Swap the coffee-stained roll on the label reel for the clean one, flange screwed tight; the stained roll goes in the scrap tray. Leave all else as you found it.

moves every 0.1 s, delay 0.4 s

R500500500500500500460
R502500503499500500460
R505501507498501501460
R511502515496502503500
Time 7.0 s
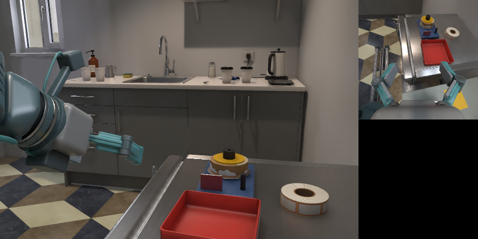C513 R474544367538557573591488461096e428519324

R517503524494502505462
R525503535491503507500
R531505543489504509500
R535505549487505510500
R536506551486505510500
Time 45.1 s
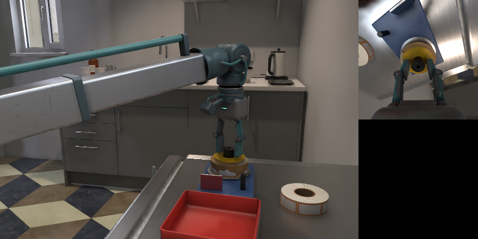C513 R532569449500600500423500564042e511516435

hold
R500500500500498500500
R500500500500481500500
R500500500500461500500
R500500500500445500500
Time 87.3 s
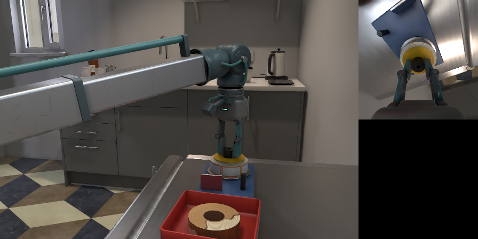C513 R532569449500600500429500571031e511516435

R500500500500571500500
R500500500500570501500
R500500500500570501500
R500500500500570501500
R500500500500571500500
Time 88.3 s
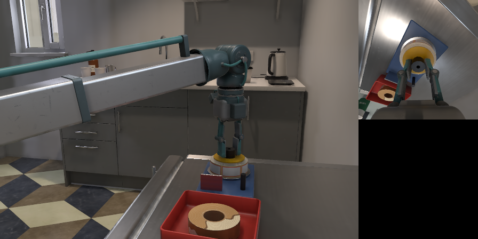C513 R532569449500600500596500527031e511516435

R500500500500536501500
hold
hold
hold
hold
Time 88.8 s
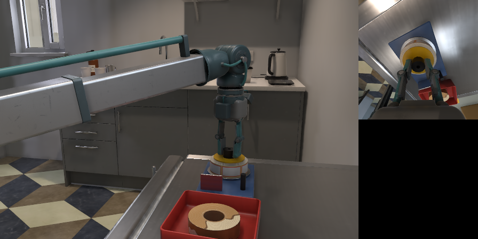C513 R532569449500600500576500436031e511516435

R500500500500500500511
hold
hold
hold
hold
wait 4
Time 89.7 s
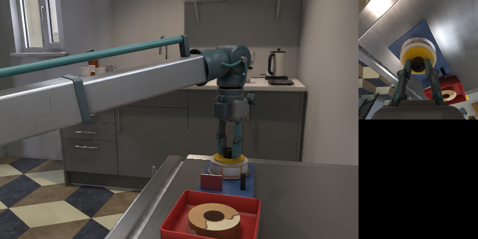C513 R532569449500600500571500430031e511516436

hold
R500500500500488500500
R500500500500465500500
R500500500500445500500
R500500500500434500500
R500500500500431500500
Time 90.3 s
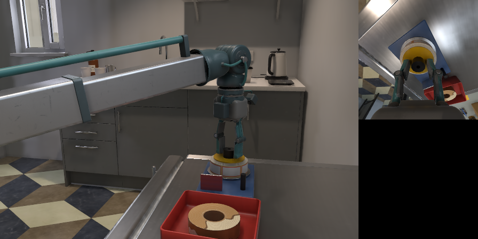C513 R532569449500600500572500430042e511516436

R500500500500430500500
R500500500500430500500
R500500500500429500500
R500500500500429500500
R500500500500429500500
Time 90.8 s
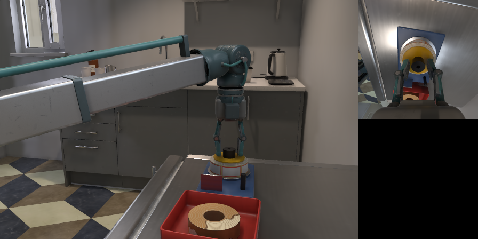C513 R532569449500600500600500506042e511516436

R500500500500430500500
R500500500500430500500
R500500500500430500500
R500500500500430500500
R500500500500430500500
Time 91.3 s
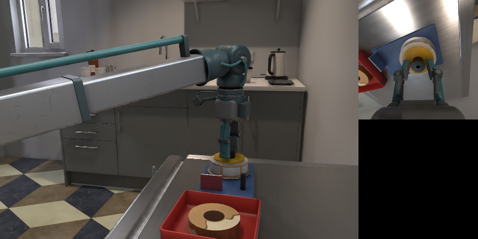C513 R532569449500600500545500590042e511516435

R500500500500429500500
R500500500500429500500
R500500500500429500500
R500500500500430500500
R500500500500430500500
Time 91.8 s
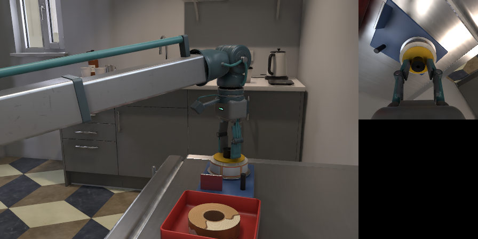C513 R532569449500600500445500584042e511516435

R500500500500430500500
R500500500500430500500
R500500500500429500500
R500500500500429500500
R500500500500429500500
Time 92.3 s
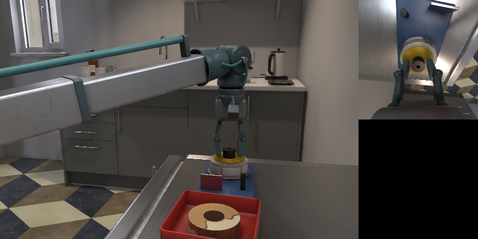C513 R532569449500600500400500495042e511516435

R500500500501430500500
R500500500501430500500
R500500500501430500500
R500500500500442499500
R500500500500464500500
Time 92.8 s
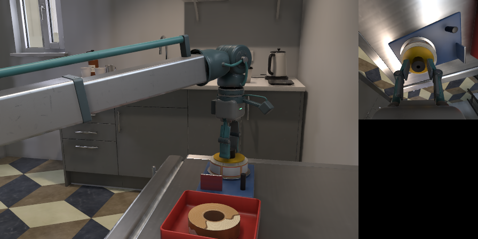C513 R532569449500600499455499411042e512516436

hold
R500500500500496500500
hold
hold
R500500500500500500460
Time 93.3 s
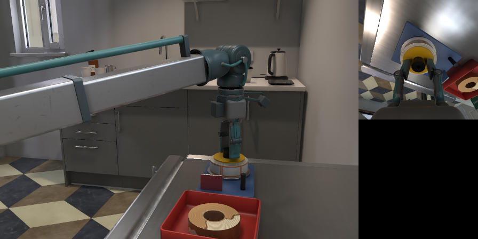C513 R532569449500600500534500406042e511516436

R500500500500500500460
R500500500500500500460
hold
hold
hold
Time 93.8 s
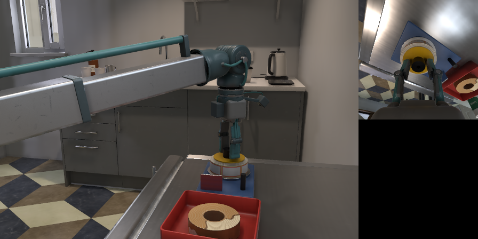C513 R532569449500600500536500407038e511516436

R500500500500504500500
R500500500500523500500
R500500500500545500500
R500500500500562500500
R500500500500568500500
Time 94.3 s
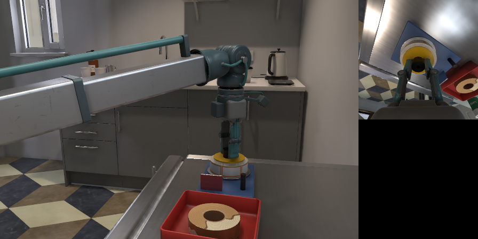C513 R532569449500600500536500407029e511516436

R500500500500570500500
R500500500500571500500
R500500500500571500500
R500500500500571500500
R500500500500570500500
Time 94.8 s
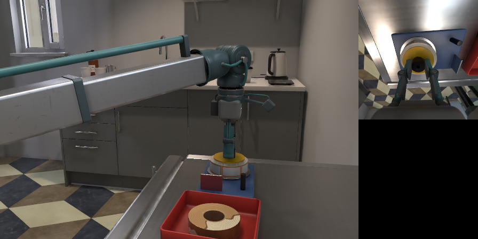C513 R532569449500600500465500406029e511516435

R500500500500570500500
R500500500500570500500
R500500500500570500500
R500500500500571500500
R500500500500571500500
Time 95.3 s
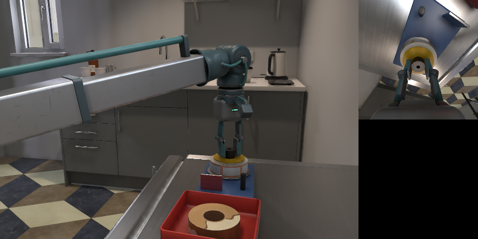C513 R532569449500600500401500484029e511516435

R500500500500571500500
R500500500500570501500
R500500500500570501500
R500500500500570500500
R500500500500571500500
